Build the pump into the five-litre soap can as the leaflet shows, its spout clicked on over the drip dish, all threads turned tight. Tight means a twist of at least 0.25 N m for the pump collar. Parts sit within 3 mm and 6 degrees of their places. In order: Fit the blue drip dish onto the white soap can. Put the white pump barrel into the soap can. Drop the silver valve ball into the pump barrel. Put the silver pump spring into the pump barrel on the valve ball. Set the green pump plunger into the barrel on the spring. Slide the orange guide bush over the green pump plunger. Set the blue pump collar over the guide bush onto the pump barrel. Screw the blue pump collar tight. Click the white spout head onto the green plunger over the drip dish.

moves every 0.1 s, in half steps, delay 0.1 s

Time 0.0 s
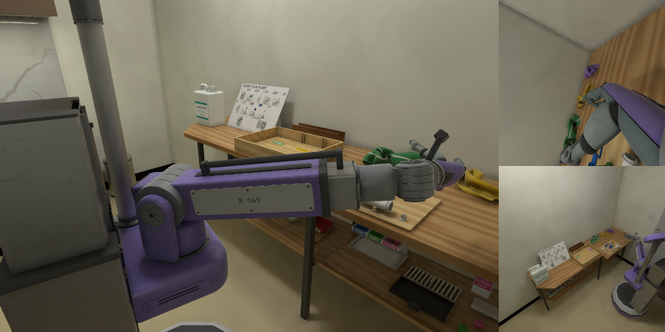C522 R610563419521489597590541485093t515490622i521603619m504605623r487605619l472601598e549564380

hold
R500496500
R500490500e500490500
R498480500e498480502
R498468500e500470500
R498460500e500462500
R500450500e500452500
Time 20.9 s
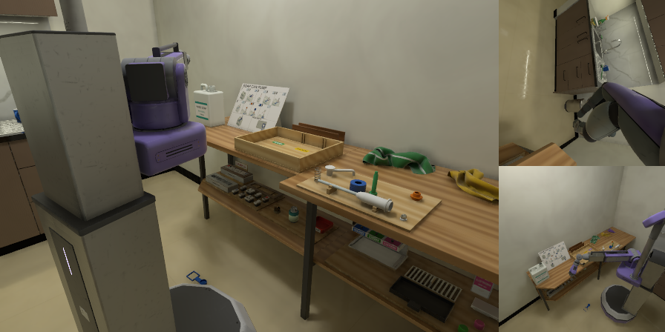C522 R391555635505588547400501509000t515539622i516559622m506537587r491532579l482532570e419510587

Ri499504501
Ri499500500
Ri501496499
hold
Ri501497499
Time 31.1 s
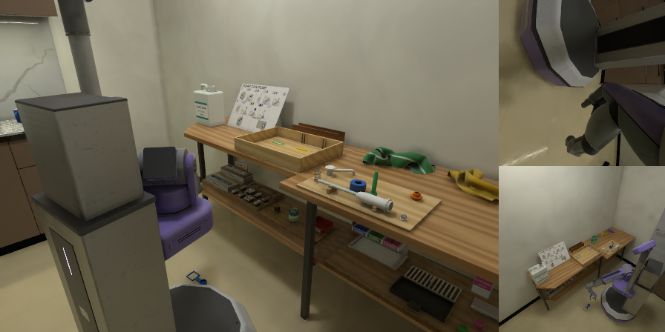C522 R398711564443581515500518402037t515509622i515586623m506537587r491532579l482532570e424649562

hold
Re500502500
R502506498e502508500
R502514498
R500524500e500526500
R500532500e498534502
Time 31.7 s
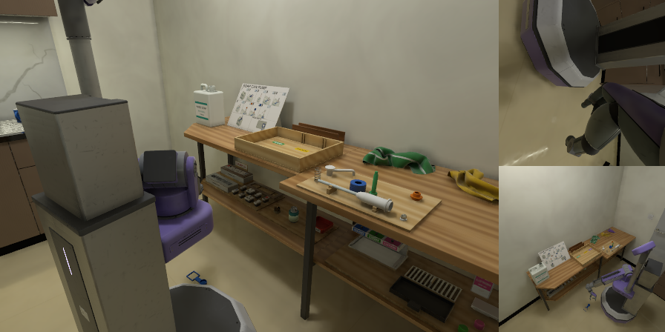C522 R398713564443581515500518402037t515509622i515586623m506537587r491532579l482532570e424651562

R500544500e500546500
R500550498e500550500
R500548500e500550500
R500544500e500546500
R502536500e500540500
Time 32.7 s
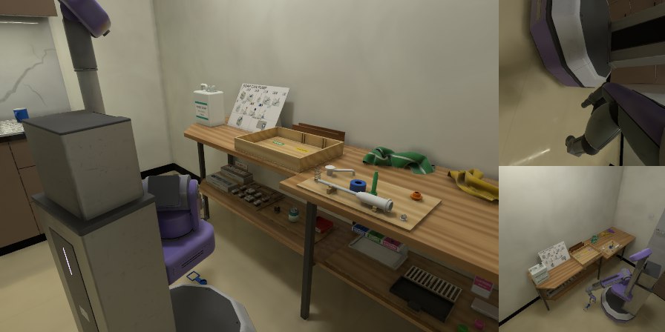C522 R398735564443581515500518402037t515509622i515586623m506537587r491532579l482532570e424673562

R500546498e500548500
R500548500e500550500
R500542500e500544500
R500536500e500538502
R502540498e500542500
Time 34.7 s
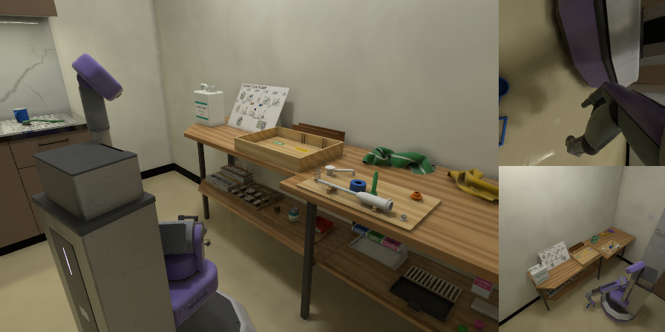C522 R398776564443581515500518402037t515509622i515586623m506537587r491532579l482532570e424714562

R500504500
hold
hold
hold
R508506502498502500500
R518514506496504500500
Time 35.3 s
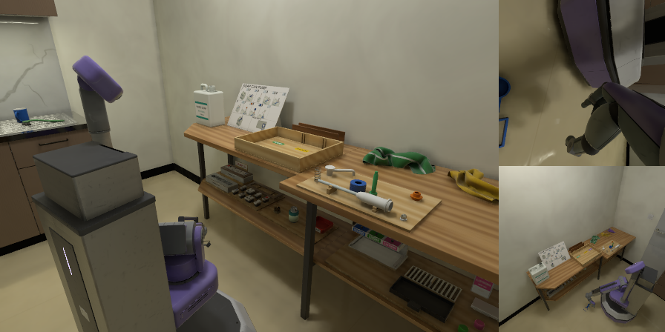C522 R398777564443581515500518402037t515509622i515586623m506537587r491532579l482532570e424716562

R538528514494508502500
R556540520490510502500
R570550524488512502500
R574556528488514500500
R568558524488514500500
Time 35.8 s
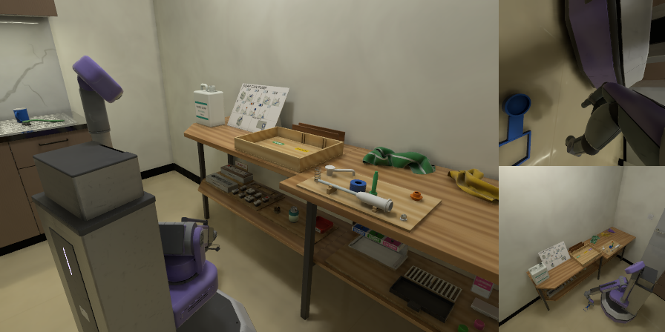C522 R410786568443581513492510401037t515509622i515586623m506537587r491532579l482532570e435725568

R562556522490512500500
R552552518492508500500
R544548516492508500500
R536540514494506500500
R528530510496506500500
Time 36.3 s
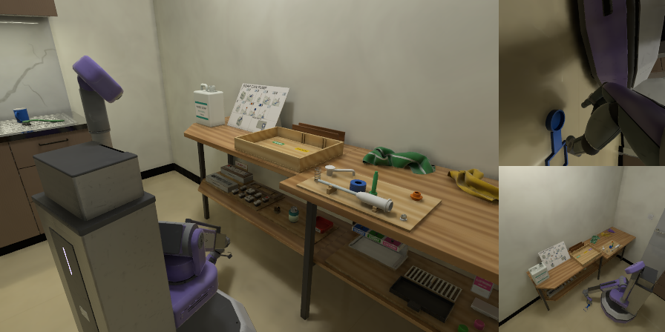C522 R424800573443581511483502402037t515509622i515586623m506537587r491532579l482532570e450740575

R516516506
R506508502
hold
hold
R500498500
hold
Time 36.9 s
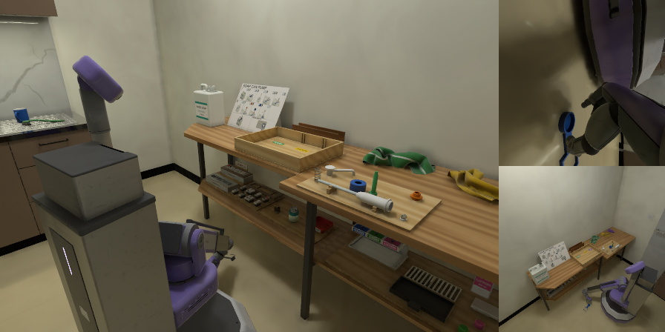C522 R427803574443582511481501402037t515509622i515586623m506537587r491532579l482532570e453744577

hold
R500498500498500500500
hold
R500500500500500500500
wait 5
R500498502
hold
hold
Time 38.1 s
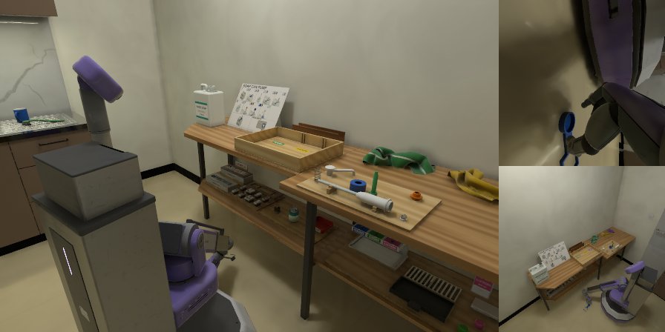C522 R427803574443582511481500402037t515509622i515586623m506537587r491532579l482532570e453744577

hold
R496508500
R490518502
R484530504
R484536504t500502500i500498500
R488528502
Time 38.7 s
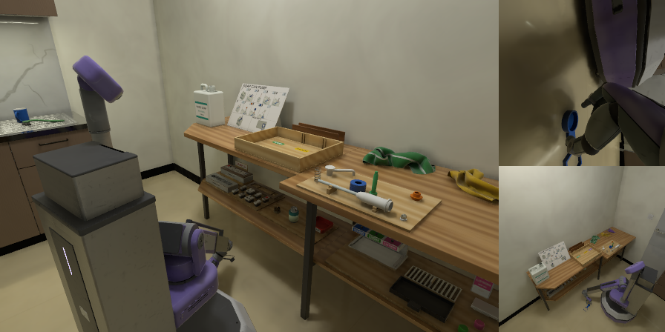C522 R425807574443582511481500402037t515509622i515586623m506537587r491532579l482532570e452748578

R494514500t500507500i500492501m500499499r500499498l501500500
R498502500t500499500i500497500m501500500r500500499l501500501
Rt500501500
Rt500502500i500495500m500500499r500500499l501500500
Rt501512498i501487499m500498496r500499496l501500497
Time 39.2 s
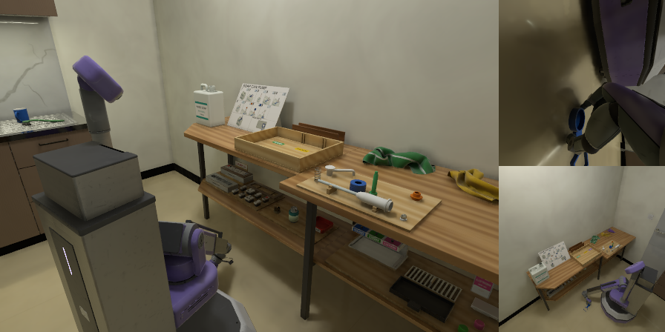C522 R423811575443582511481500402031t515512622i515581623m507536586r491532578l482532570e451751578

Rt500499500i500504500m499500501r500500499l500501501
Rt499500500i500505500
Rt500503500i500490499m500501501l500500501
Rt501514497i501477497m500499496r500499496l501499497
Rt500499500i499505500m500500501r500499500l500500501
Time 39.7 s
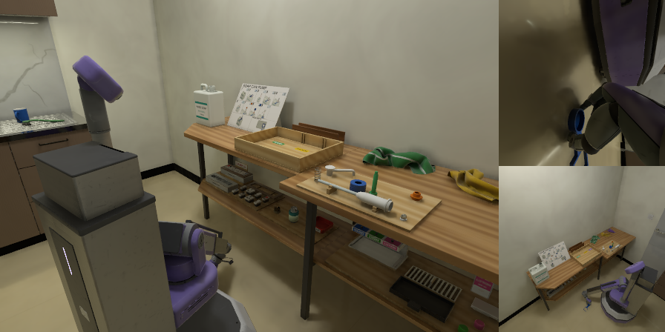C522 R423810575443582511481500402024t515517622i516576623m506536586r491532578l482532570e451751578

Rt500507499i500495499m500500501l500500501
Rt501515497i502485497m500499498r500499497l501500499
Rt502523494i504473494m500498496l502499496
R500496500i503476495m500498496
R500492500t502523494m500498496r500499496l502500496
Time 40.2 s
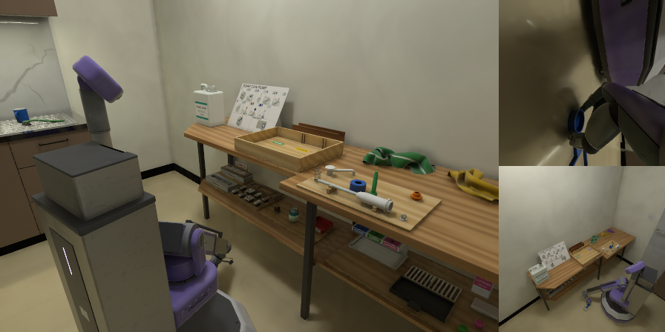C522 R423810575443582511481500402019t515519622i516571623m506535583r491530575l482531567e451751578

R500480500m500499496r500499496l502500496
R500462500m501499496r500499496l501500496
R500446500m501499496r500499496l501499496
R500438500m500499496r500499496l500500497
R500448500m500499496r500499496l500500497
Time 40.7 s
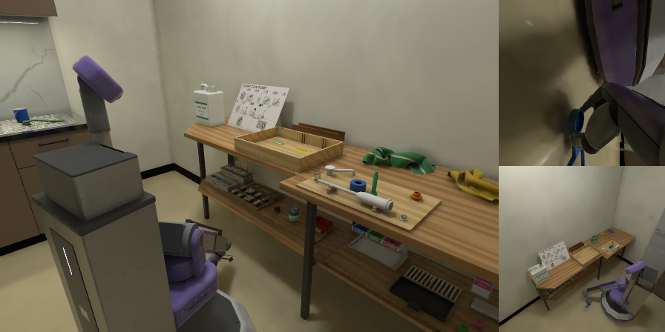C522 R423804575444582511481500402018t515519622i515571623m507533578r492529570l484530561e451745578

R500466500m500499496r500500496
R500486500
Rm500500497r500500497
R500498500
hold
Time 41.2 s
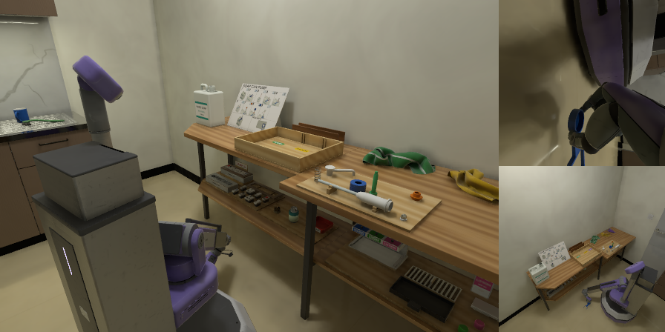C522 R423797575444582511481500402018t515519622i515571623m507532571r492528566l483530557e450739577

hold
R494494504504496502500
R486486508510490506500
R470470516522478512500
R456458524534468516500
R440442532544456522500
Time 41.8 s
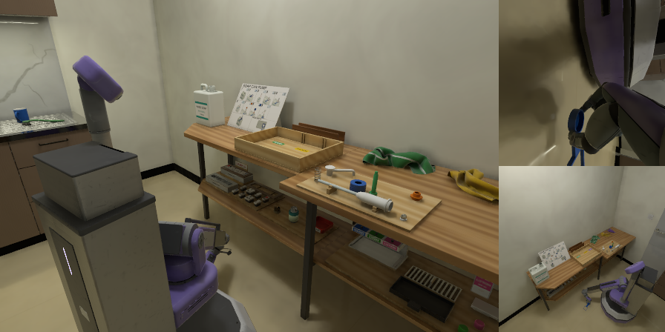C522 R421794576440579512488506401018t515519622i515571623m507532571r492528566l483530557e448736578

R432432536552448526500
R428426536554442530500
R430424532556440530500
R430422528556440530500
R432420524556440528500
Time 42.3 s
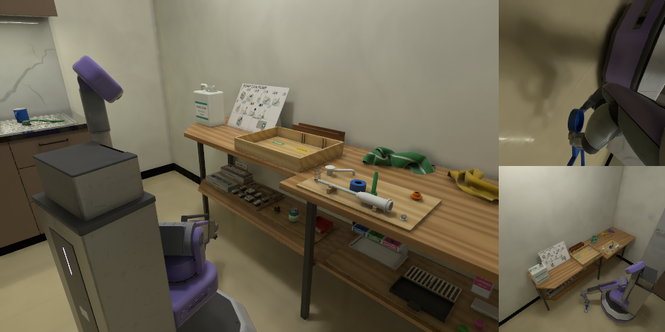C522 R404777585419558510524548416018t515519622i515571623m507532571r492528566l483530557e434720580

R436422520554440528500
R438420518556438526500
R444420514556438526500
R446420512556438524500
R450420510556438522500
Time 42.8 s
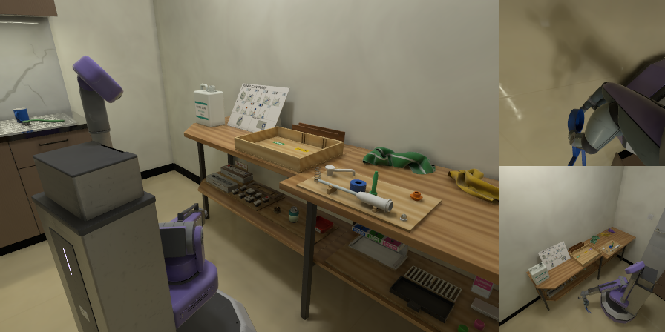C522 R387757590409540487542585468018t515519622i515571623m507532571r492528565l483530557e422702579

R452422508556438520500
R458422506556436520500
R462424506556436518500
R466424506558438516500
R470426504558438514500
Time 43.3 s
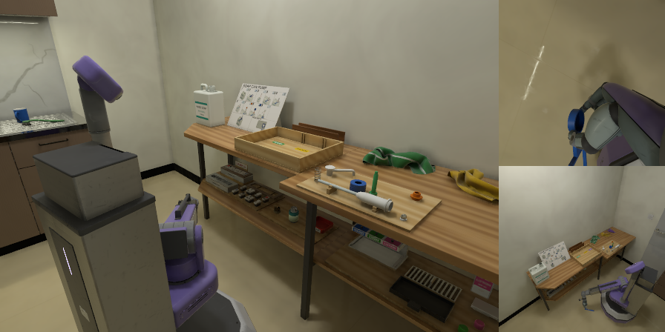C522 R376738591419540457528591532018t515519622i515571623m507532571r492528565l483530557e414686577

R474426506558436512500
R478428506558436510500
R480430508560438508500
R484432510560440506500
R488432514562440502500
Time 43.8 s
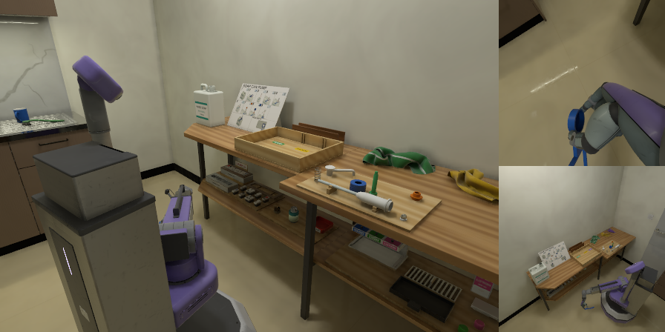C522 R371722592443560444490563577018t515519622i515571623m507532571r492528565l483530557e409671573

R492432514562440500500
R494432516562440498500
R496432520562442496500
R498430522564442494500
R500430524564444490500
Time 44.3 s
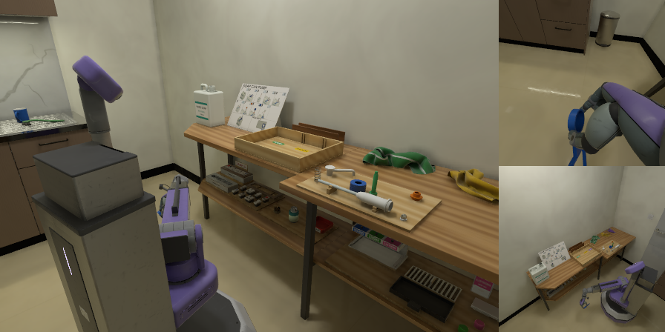C522 R370706597471588461447519583018t515519622i515571623m507532571r492528565l483530557e407657570

R500428528566446488500
R502426530566446486500
R504424532566448484500
R506420534568450480500
R506418536568452478500
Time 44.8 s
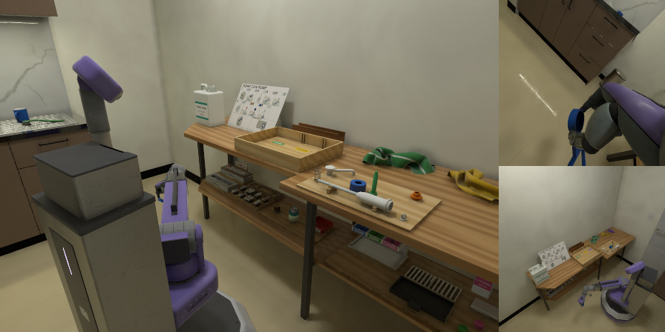C522 R371688606491599506415489551018t515519622i515571623m507532571r492528565l483530557e406643567

R508416534568454476500
R508416534564458474500
R506422530558464476500
R504436524548472480500
R504454516534480486500
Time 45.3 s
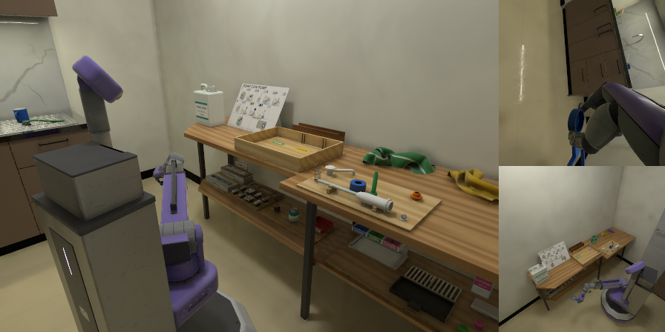C522 R373668616499583556401493509018t515519622i515571623m507532571r492528565l483530557e407630564

R504472510520488492500
hold
R502494500504500500500
hold
hold
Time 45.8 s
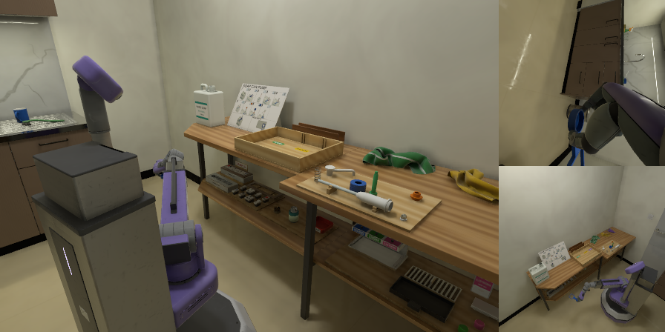C522 R373661619498572569400499498018t515519622i515571623m507532571r492528565l483530557e407627564

R500500500
hold
hold
hold
R502492498
R502484498
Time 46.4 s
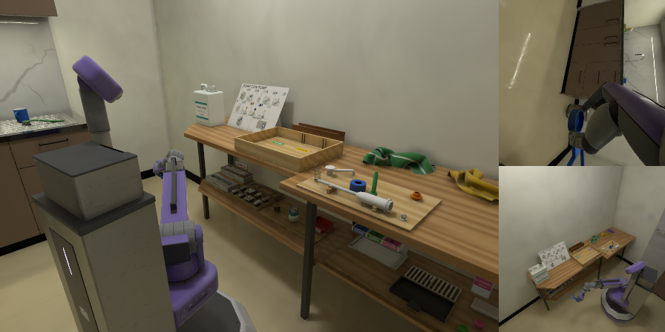C522 R373661619498572570400499499018t515519622i515571623m507532571r492528565l483530557e407627563

R500474500e500478502
R500466500e498468504
R500456500e500458502
R502450498e500452502
R502446498e500448502
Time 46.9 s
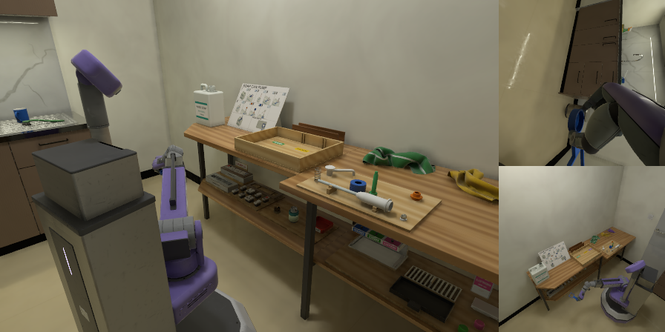C522 R373654619498572570400499499018t515519622i515571623m507532571r492528565l483530557e407621563

R502446498e500448502
R500448500e498450502
R500448500e498450502
R500448500e498450502
R502450498e500452502
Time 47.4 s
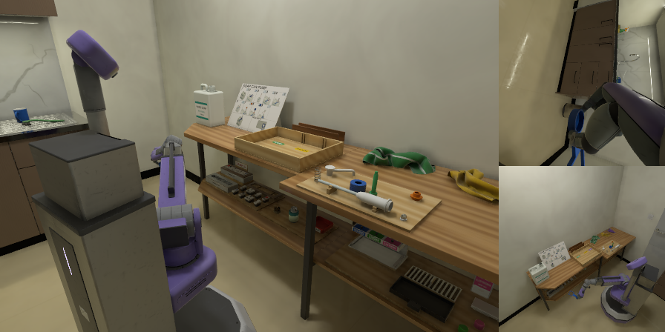C522 R373641619498572570400499499018t515519622i515571623m507532571r492528565l483530557e407608564

R502448498e500450502
R500446498e500448502
R500446500e498448502
R500448500e498450502
R502448498e500450502
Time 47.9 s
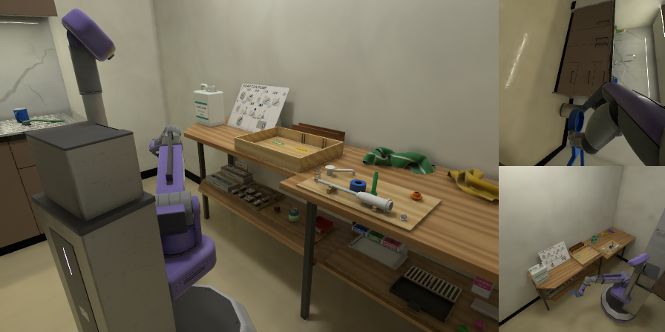C522 R373629619498572570400499499018t515519622i515571623m507532571r492528565l483530557e407596564

R502450498e500452502
R502450498e500452502
R500448500e498450502
R500450498e498450502
R500450498e498450502
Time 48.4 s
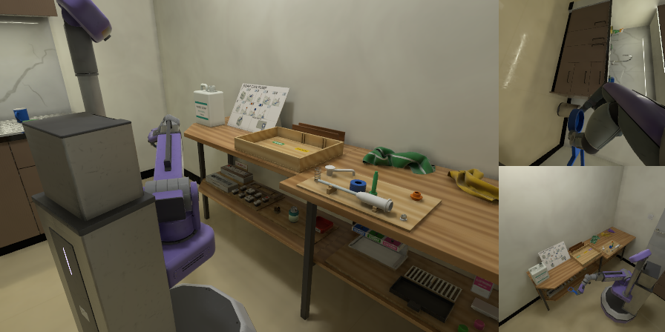C522 R373616619498572570400499499018t515519622i515571623m507532571r492528565l483530557e407583563

R502450498e500452502
R502448500e500450504
R502446500e500448504
R500446498e498448502
R500450498e498452502
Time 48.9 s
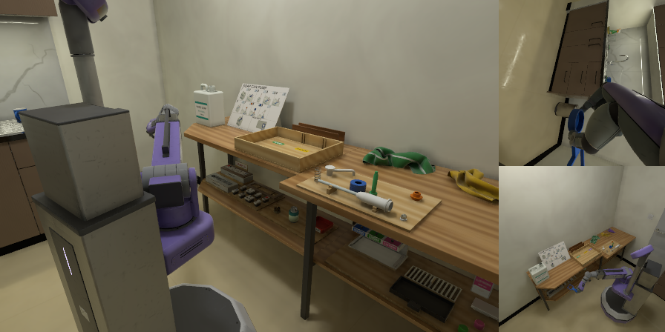C522 R373604619498572570400499499018t515519622i515571623m507532571r492528565l483530557e407571564

R502460498e500460502
R502468500e498470502
R502478500e498480502
hold
hold
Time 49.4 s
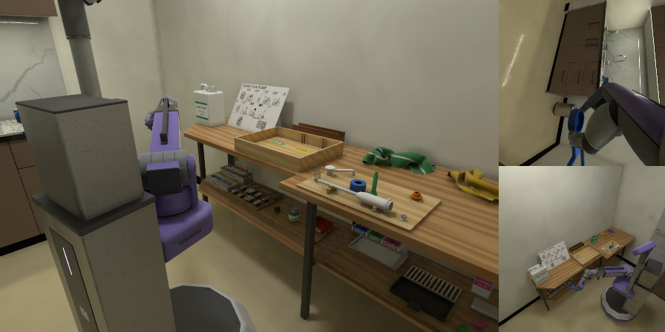C522 R373595619498572570400499499018t515519622i515571623m507532571r492528565l483530557e407562564

hold
hold
hold
R502494498
R502490498e500492500
R502482498e500484500
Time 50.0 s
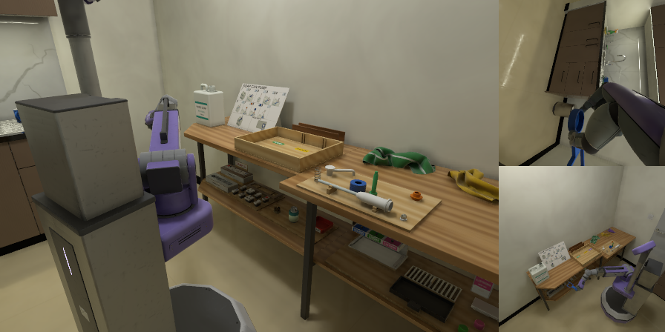C522 R373595619498572570400499499018t515519622i515571623m507532571r492528565l483530557e407561563

R500472498e498474502
R500462498e498466502
R500452498e498456502
R502448498e500450502
R502438500e500442504
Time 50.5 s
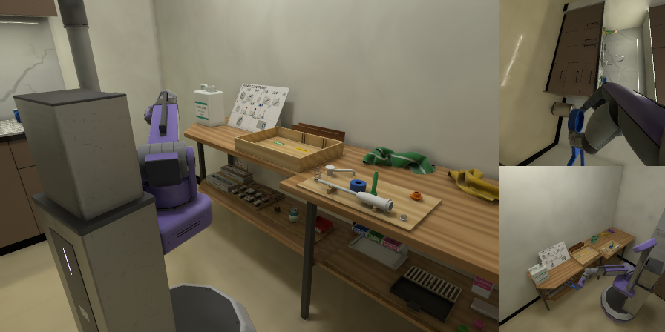C522 R373587619498572570400499499018t515519622i515571623m507532571r492528565l483530557e407554563

R502438500e500442504
R500444498e498448502
R500448498e498450502
R502450498e498452502
R502450498e500452502
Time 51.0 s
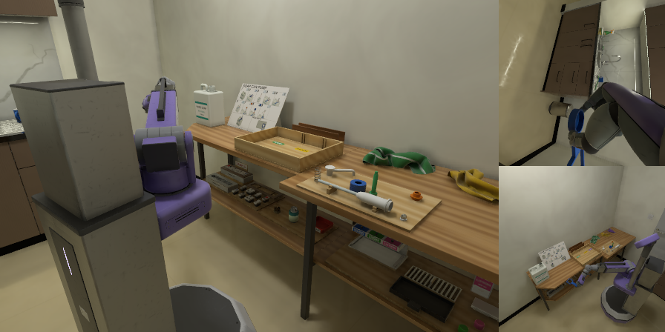C522 R373573619498572570400499499018t515519622i515571623m507532571r492528565l483530557e407540563

R502450498e500452502
R500448498e498450502
R502444500e498446504
R502446498e498448502
R502448498e500450502
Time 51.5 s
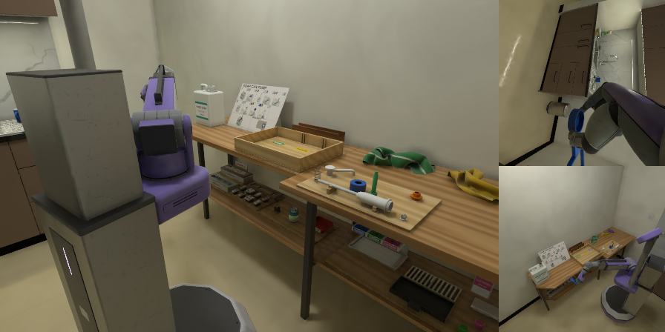C522 R373561619498572570400499499018t515519622i515571623m507532571r492528565l483530557e407528563

R500448498e498450502
R500450500e498452504
R502448498e498450502
R502448498e500450502
R502446498e500448502
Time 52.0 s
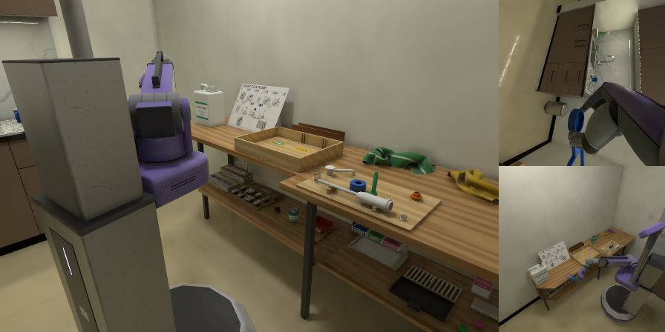C522 R373549620498572570400499499018t515519622i515571623m507532571r492528565l483530557e407516564

R502450498e498452502
R502448498e498450502
R502448498e498450502
R502450498e498450504
R502458498e498458502
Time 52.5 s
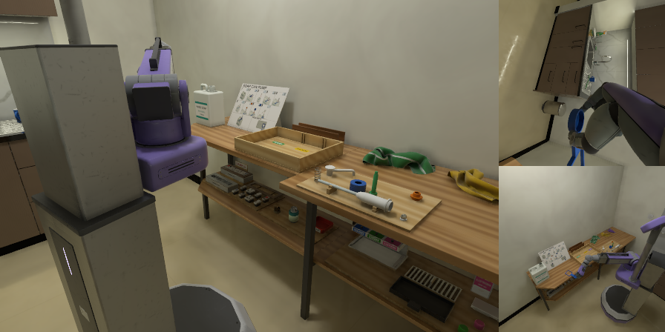C522 R373536619498572570400499499018t515519622i515571623m507532571r492528565l483530557e407503563

R500464500e498464502
R500474500
R502484498
Re500494500
R502494498
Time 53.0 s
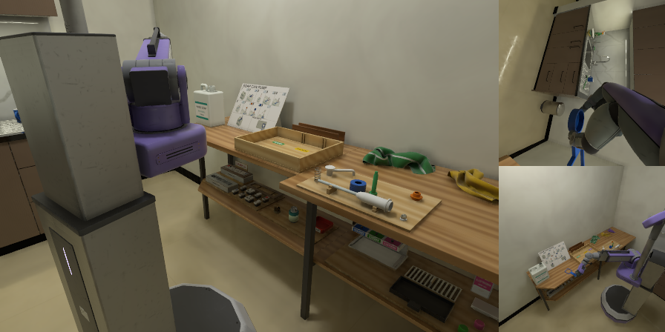C522 R373529619498572570400499499018t515519622i515571623m507532571r492528565l483530557e407496563

hold
hold
hold
hold
B502505495
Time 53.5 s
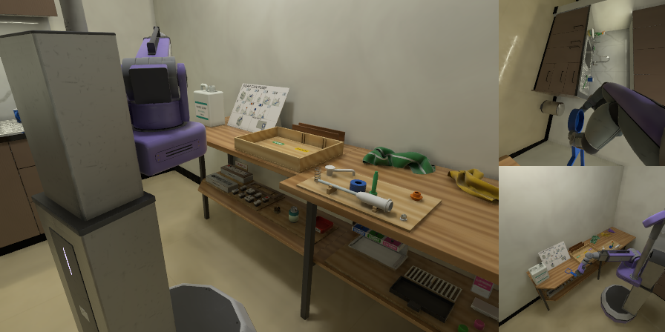C522 R373529619498572570400499499018t515519622i515571623m507532571r492528565l483530557e407495563

B507515485
Rt501524493m500500499r500501498 B513527474
B519537463
B524546454
B528553447
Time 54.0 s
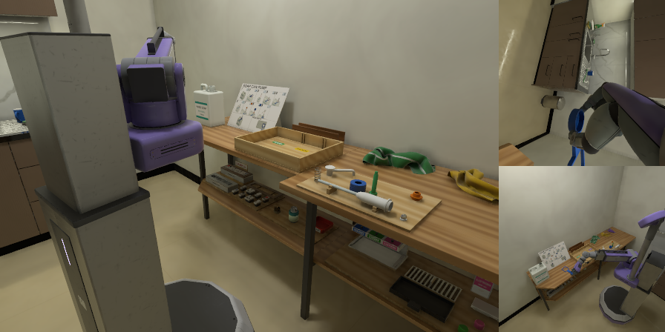C522 R380528632503572570400499506017t515519622i515571623m507532570r492528565l483530557e410495574

B530558442
B531559441
B532560439
B531557442
B527551448
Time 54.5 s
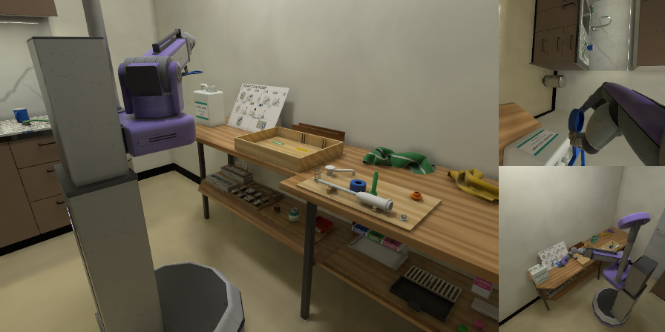C522 R405528667517572568403499526017t514519621i515572623m507532570r492529565l483530557e423495604

B522543456
B517535465
B512524476
B506513488
hold
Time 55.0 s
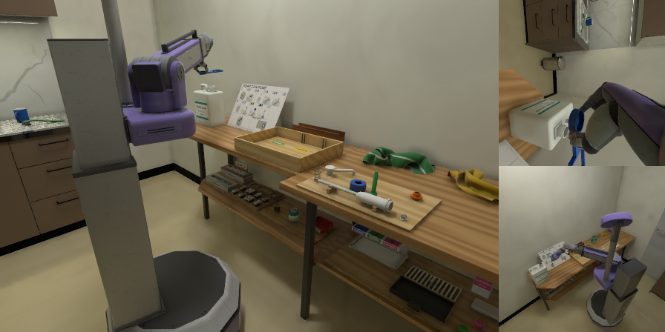C522 R428529689527572564408499539017t514519621i515572623m507532570r492529565l483530557e437495623

hold
hold
hold
hold
hold
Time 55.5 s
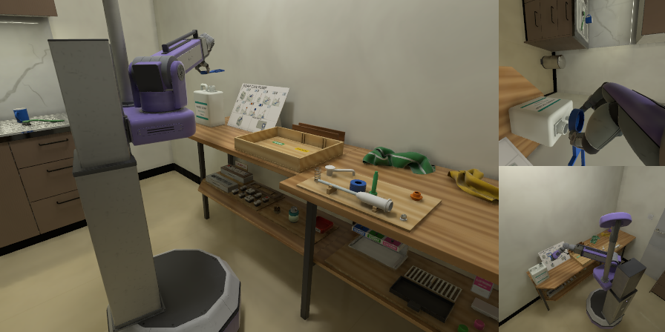C522 R429528689527572564408499540017t514519621i515572623m507532570r492529565l483530557e437495624

hold
R498502504
R492506516498498500500
R484514534496496500500t503523494r500500498
R476522550494494502500
R466532570494492502500
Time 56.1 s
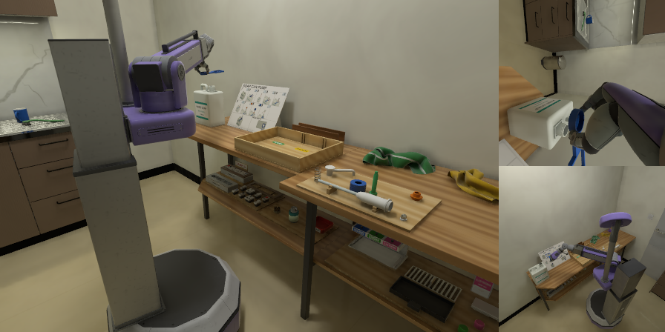C522 R428530693526573563408500539017t514519622i515572623m507532570r492529565l483530557e436496628

R461538584492490502500
R461536586492490502500
R464534576492492502500
R474524556
R482516534498496500500
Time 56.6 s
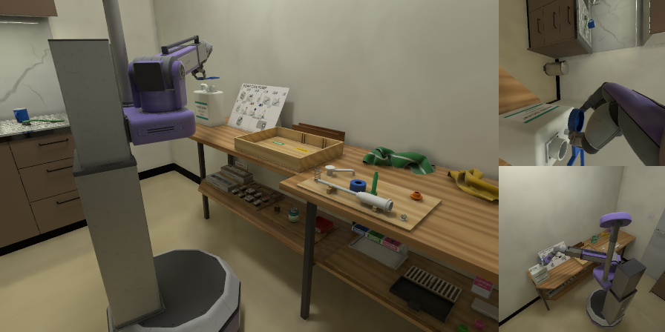C522 R419539713521577560405501532017t515519622i515572623m507532570r492529565l483530557e432501651

R490506516
R496502506
R500498500
hold
hold
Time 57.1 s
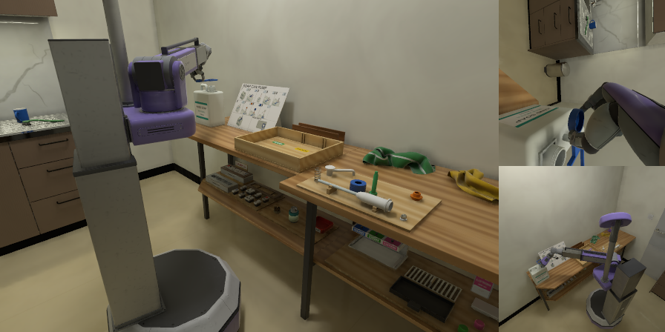C522 R416542718520578559405501530017t515519622i515572623m507532570r492529565l483530557e431503657

hold
hold
R502496496
hold
R502498496498500500500
R500498498
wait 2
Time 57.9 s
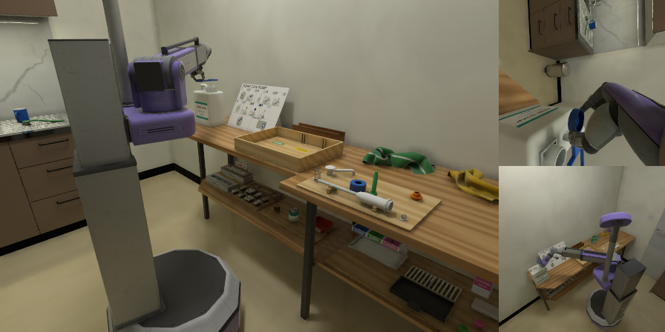C522 R416542717520578559405501530017t515519622i515572623m507532570r492529565l483530557e431502657

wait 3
R502504496
R502510496502500500500
R502520496
R500526496
R500534494
